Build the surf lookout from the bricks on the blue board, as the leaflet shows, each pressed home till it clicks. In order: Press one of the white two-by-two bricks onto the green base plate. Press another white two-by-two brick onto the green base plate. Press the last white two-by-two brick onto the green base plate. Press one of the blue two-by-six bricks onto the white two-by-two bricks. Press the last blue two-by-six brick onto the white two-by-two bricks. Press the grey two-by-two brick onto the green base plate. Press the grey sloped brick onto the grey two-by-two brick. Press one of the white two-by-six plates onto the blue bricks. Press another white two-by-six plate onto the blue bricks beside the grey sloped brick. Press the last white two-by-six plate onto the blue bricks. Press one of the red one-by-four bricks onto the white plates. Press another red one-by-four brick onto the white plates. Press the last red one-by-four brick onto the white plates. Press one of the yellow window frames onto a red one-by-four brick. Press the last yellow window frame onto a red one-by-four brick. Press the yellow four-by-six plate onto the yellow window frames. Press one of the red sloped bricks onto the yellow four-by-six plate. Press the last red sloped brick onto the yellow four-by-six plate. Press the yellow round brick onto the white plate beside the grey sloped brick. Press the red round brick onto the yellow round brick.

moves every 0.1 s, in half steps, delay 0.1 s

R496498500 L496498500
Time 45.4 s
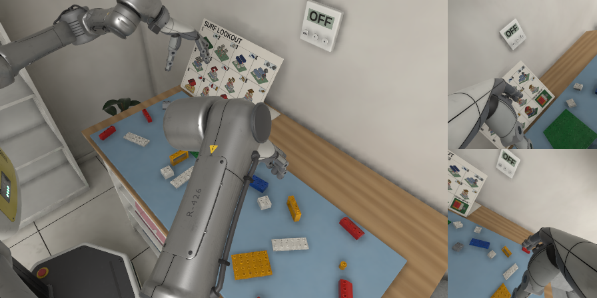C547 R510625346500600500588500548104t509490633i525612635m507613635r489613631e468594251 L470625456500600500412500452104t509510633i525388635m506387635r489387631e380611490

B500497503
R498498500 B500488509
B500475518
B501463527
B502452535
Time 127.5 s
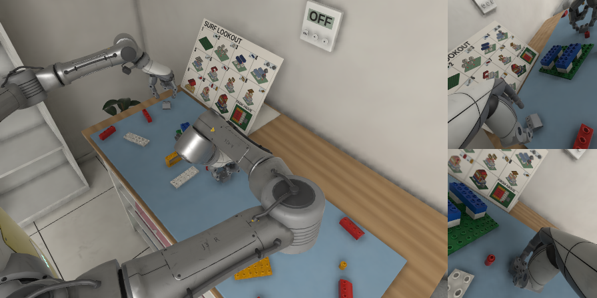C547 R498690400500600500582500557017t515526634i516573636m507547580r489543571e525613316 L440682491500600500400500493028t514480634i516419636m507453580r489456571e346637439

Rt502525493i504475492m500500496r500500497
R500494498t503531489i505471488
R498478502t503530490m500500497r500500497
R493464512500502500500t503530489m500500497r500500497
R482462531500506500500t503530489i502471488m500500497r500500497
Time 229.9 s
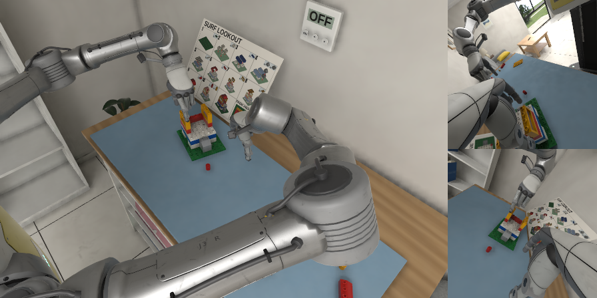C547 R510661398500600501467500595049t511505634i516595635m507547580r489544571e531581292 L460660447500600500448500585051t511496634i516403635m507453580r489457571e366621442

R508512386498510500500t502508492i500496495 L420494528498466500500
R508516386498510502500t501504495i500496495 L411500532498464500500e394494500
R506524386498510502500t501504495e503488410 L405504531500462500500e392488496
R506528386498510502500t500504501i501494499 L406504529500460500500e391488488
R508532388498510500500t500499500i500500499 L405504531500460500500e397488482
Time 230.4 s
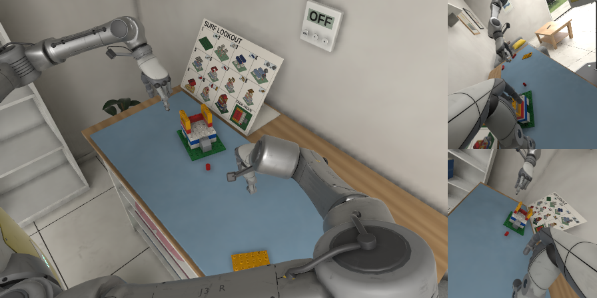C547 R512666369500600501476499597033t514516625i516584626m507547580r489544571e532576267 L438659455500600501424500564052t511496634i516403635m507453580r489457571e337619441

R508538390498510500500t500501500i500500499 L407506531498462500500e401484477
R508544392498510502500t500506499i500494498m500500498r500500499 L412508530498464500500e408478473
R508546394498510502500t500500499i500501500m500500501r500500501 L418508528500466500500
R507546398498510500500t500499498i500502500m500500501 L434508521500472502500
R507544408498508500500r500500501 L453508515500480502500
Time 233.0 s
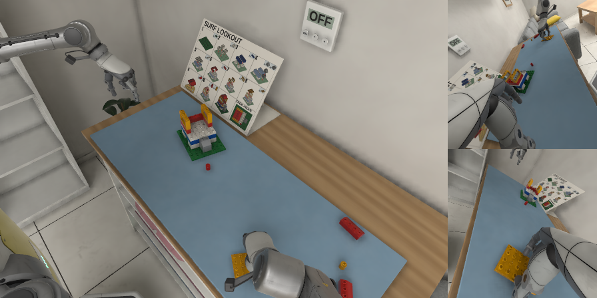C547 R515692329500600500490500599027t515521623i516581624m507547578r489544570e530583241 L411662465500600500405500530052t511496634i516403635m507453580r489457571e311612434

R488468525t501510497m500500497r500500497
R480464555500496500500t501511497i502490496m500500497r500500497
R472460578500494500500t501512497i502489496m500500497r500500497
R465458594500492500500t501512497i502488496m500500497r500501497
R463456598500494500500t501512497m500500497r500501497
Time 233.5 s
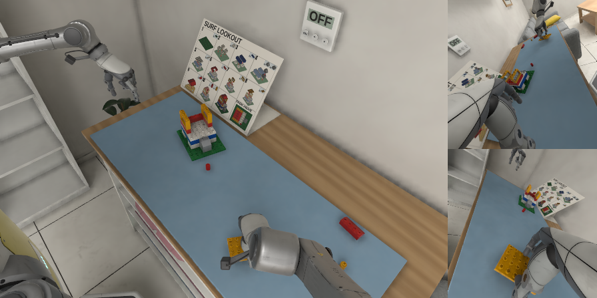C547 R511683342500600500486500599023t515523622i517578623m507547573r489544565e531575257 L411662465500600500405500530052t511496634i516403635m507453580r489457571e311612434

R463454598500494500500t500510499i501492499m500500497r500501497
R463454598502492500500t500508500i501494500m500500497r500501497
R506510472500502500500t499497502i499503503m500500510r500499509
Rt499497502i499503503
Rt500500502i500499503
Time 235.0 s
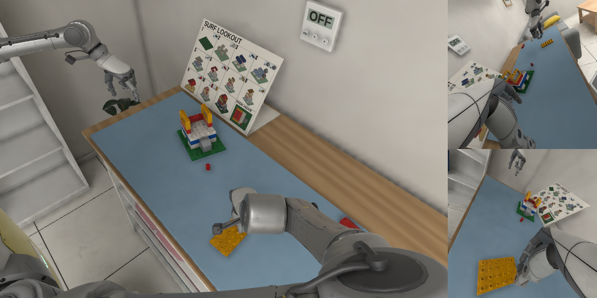C547 R507679351500600499482501598001t518538622i519564624m507547581r489544572e532575262 L411663465500600500405500530052t511496634i516403635m507453580r489457571e311612433

R494502494502468500500t498489500i498511499
R493504491502464500500t498489500i499510499
R491504491502462500500t498489500i499510500
R489506491502460500500t498491502i499508502
R489508491500460500500
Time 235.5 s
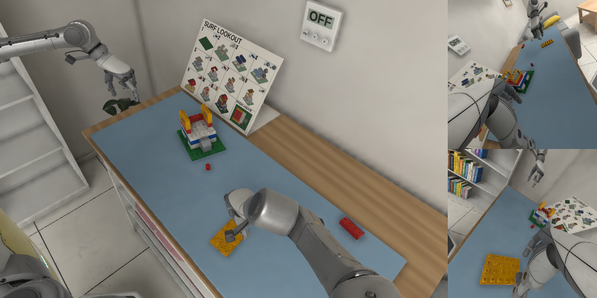C547 R506680350500600500453501588026t515521622i517580624m507547581r489544572e535590255 L411662465500600500405500530052t511496634i516403635m507453580r489457571e311612433

R487510491500462502500
R485510491500466502500t500499500i500501500
R487512491502474500500
R487514491500482500500
R491512491500490500500
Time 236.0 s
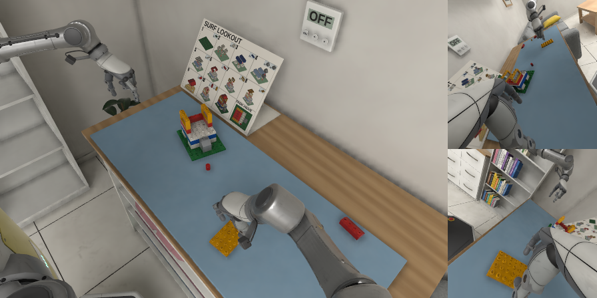C547 R502683348500600500430500571032t514517624i516584625m507547581r489544572e536596257 L411662465500600500405500530052t511496634i516403635m507453580r489457571e311612433

hold
hold
hold
R498518500
R498538502
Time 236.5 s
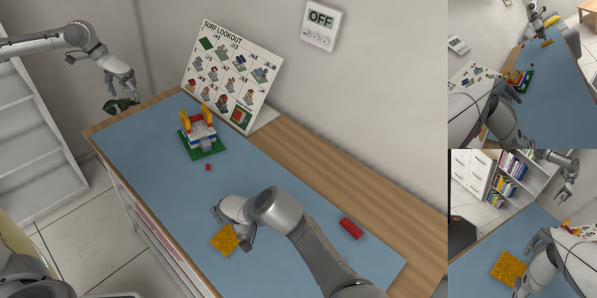C547 R502685348500600500428500569032t514517624i516584625m507547581r489544572e536597257 L411662464500600500405500530052t511496634i516403635m507453580r489457571e311612433

R498544502
R498534500
R498520498
hold
hold
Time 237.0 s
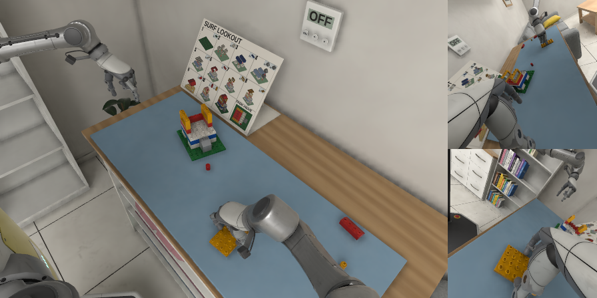C547 R501693348500600500428500569032t514517623i516584625m507547581r489544572e537602260 L411662464500600500405500530052t511496634i516403635m507453580r489457571e311612433

Rt500502499i500498499
Rt501505499i501495499
Ri500500499
Rt500501501i500498500
Rt500505500i501494499m500500498r500500498
Rt500504500m500500496r500500497
Rt500504499r500500497
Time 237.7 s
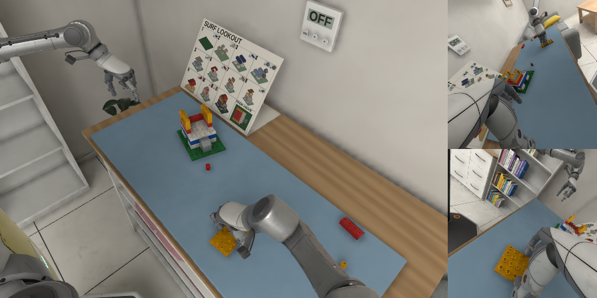C547 R501693348500600500428500569030t514519623i516583624m507547579r489544570e537602260 L411662465500600500405500530052t511496634i516403635m507453580r489457571e311612433

Rt500504499m500500497r500500497
R500498498t500506498i500495498m500500497r500501497
R500490498t500507498i500494498m500500497
R498480500t501507498i501493498m500500497r500501498
R495472510t500508499i501492498r500500498
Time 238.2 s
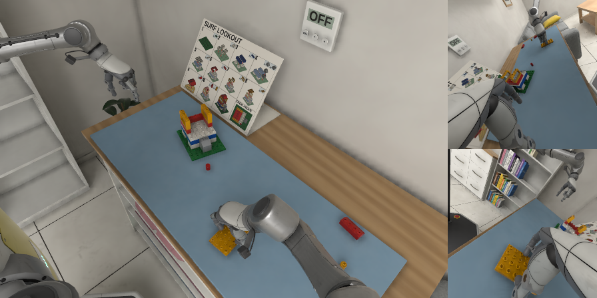C547 R501691348500600500428500569028t515520622i517581624m507547574r489545566e537601259 L411662465500600500405500530052t511496634i516403635m507453580r489457571e311612433

R492468524500502500500t500509499i501491498m500500498r500500498
R484464551500506500500t501510498i502490497m500500498r500501498
R476460576500510500500t501511498i502489497m500501498r500501498
R471454594500512500500t501512498i502488497m500501498r500501498
R471452600500512500500t501513497i502487496m500501498r500501498
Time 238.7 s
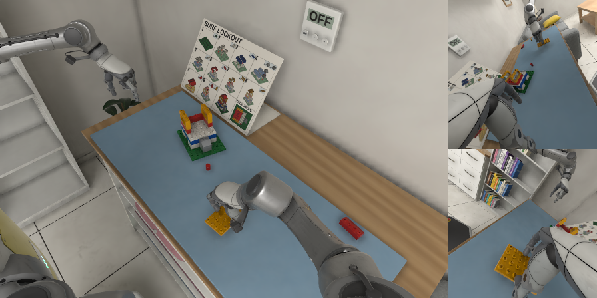C547 R497682363500600499432500573028t515520623i517581624m507548570r489546562e537596272 L411662465500600500405500530052t511496634i516403635m507453580r489457571e311612434

R471452602502512498500t501513497m500500498
R471452602502512498500t501513497r500500499
R469454602502512500500t501513497m500500499r500500499
R468456604502512500500t501513497
R468460604502512498500t501513497
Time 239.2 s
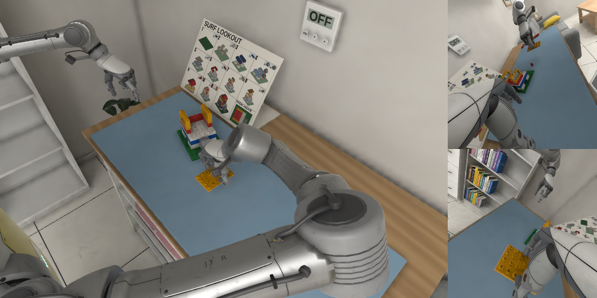C547 R489670391500600499440500580028t515520623i517581624m507549568r489546561e532588297 L411662465500600500405500530052t511496634i516403635m507453580r489457571e311612433

R470464606502512498500t501513497
R470468606502512500500t501513497
R470472606502514500500t501513497
R468478608502514498500t501513497
R468480608502514498500t501513497
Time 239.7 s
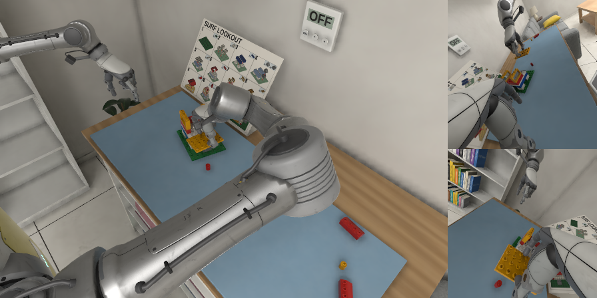C547 R482663419500600499450501586028t515520623i517581624m507549568r489547560e519584321 L411662465500600500405500530052t511496634i516403635m507453580r489457571e311612433

R468484608502512500500t501513497
R470486608504512498500t501513497
R473492598504512498500t501513497
R476496582504512498500t501513497
R484506553t501513497
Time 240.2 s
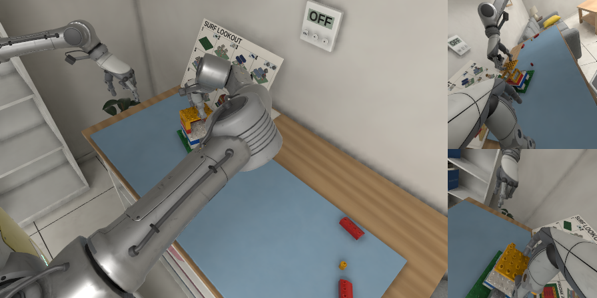C547 R474660446500600499459501591028t515520623i517581624m507549568r489547560e502589342 L411663465500600500405500530052t511496634i516403635m507453580r489457571e311612433

R492514527t501513497
R500512506502502500500t501513497
R502504498t501513497
Rt501513497
R500498496502500498500t501513497
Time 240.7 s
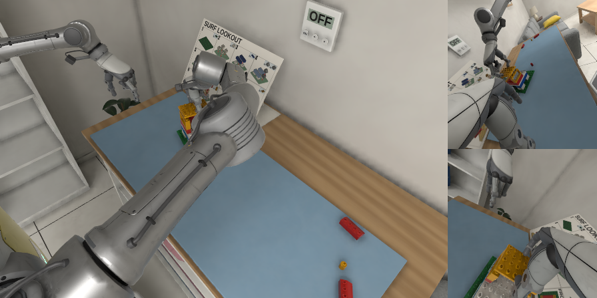C547 R473663450500600499461500592028t515520623i517581624m507549568r489547560e499592345 L411662465500600500405500530052t511496634i516403635m507453580r489457571e311612433

Rt501513497
Rt501513497
Rt501513497
Rt501513497
R502498496t501513497
Rt501513497
Rt501513497
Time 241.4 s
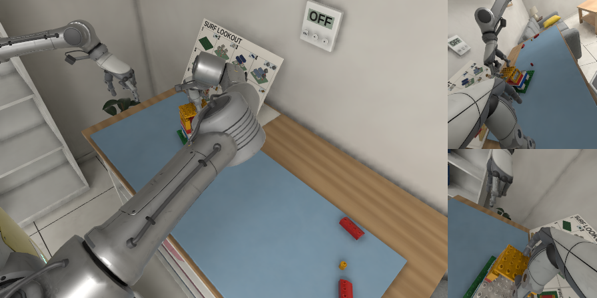C547 R473663450500600500461500592028t515520623i517581624m507549568r489547560e500592345 L411662465500600500405500530052t511496634i516403635m507453580r489457571e311612433

Rt501513497
Rt501513497
Rt501513497
R500500494500500502500t501513497
R500506494t501513497
R502510494502502502500t501513497
R500508494t501513497
R500506496t501513497
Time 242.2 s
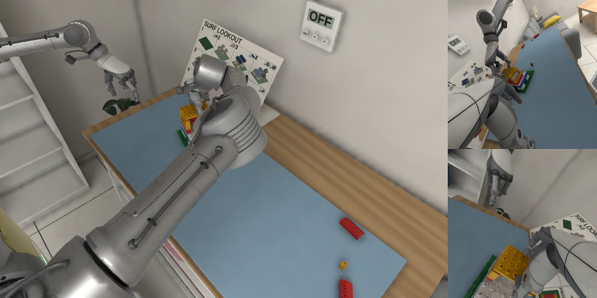C547 R473665449499600501461499592028t515520623i517581624m507549568r489547560e501593344 L411662465500600500405500530052t511496634i516403635m507453580r489457571e311612433

R500502498t501513497
Rt501513497
R498498498t501513497
R496498496t501513497
R496498494t501513497
R499498492t501513497
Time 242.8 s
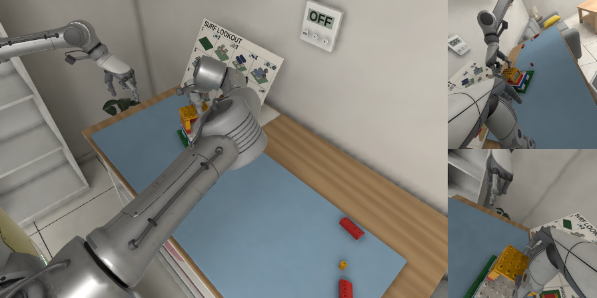C547 R473665450499600501461499592028t515520622i517581624m507549568r489547560e500593344 L411663465500600500405500530052t511496634i516403635m507453580r489457571e311612433

R503498492t501513497
R504498496t501513497
R504498498t501513497
R502502500t501513497
R498506498t501513498
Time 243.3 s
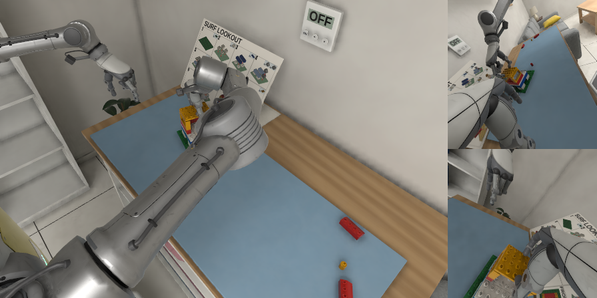C547 R474665449499600501461499592028t515520622i517581624m507549568r489547560e501593344 L411662465500600500405500530052t511496634i516403635m507453580r489457571e311612433

Rt501513498
R498508496t501513497
Rt501513497
Rt501513497
R498506496t501513498
R498504496t501518497i502483495
R500498496t501519496i502482494
R500496496t500510499i501491498
Rt500500499i501500500
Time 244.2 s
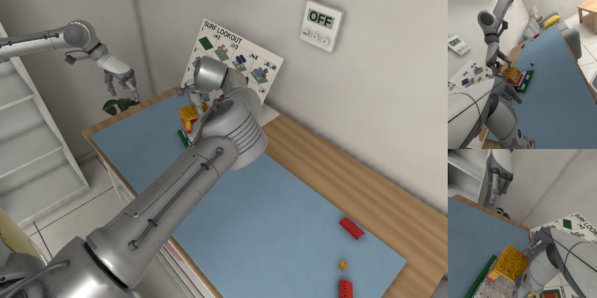C547 R474665449499600500461499592028t515520623i517580623m507549568r489547560e501593344 L411663465500600500405500530052t511496634i516403635m507453580r489457571e311612433

Rt500499500i500501500
hold
Rt500498501i500502500
Rt500498501
Ri500503501m500499502r500499502
Rm500499506r500498505
R500492496t501503499i500496500m500499512r500497511
R500484496t501507499i500491499r500498509
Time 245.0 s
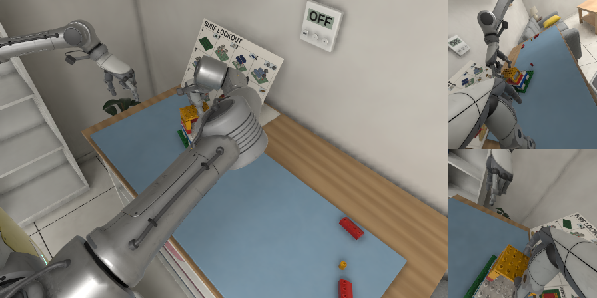C547 R474665449499600501461499592032t514518623i517584624m507547572r489545564e501593344 L411662465500600500405500530052t511496634i516403635m507453580r489457571e311612433

R502480498500498500500t502510499i501489499
R504488500500494500500t501509500i501490500
R504496500498492498500i501490500
R504498498t501505500i501495500
R502498496500500500500t501505500i501496500
